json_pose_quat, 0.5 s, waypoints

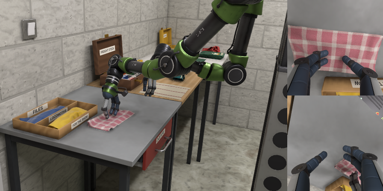R 513 -166 897, 18 1 -98, -64 76 -11, 40, tips 0 -29 146, 12 28 147, -12 28 147. L 611 45 829, 0 -2 -100, 8 100 -2, 35, tips 0 27 145, 12 -25 147, -12 -25 147. Base. Camera 12 1216 1381, 33 -89 -33, -93 -37 5
{"right": {"position": [0.513, -0.166, 0.897], "rotation": [0.086, -0.342, 0.935, -0.026], "gripper": 0.040, "thumb": [0.000, -0.029, 0.146], "index": [0.012, 0.028, 0.147], "middle": [-0.012, 0.028, 0.147]}, "left": {"position": [0.611, 0.045, 0.829], "rotation": [0.000, -0.038, -0.999, 0.009], "gripper": 0.035, "thumb": [0.000, 0.027, 0.145], "index": [0.012, -0.025, 0.147], "middle": [-0.012, -0.025, 0.147]}, "base": [0.000, 0.000, 0.000]}

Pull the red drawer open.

{"right": {"thumb": [0.000, -0.029, 0.145]}, "left": {"position": [0.611, 0.045, 0.817], "rotation": [0.002, -0.033, -0.999, 0.005], "thumb": [0.000, 0.026, 0.145], "middle": [-0.012, -0.026, 0.147]}}
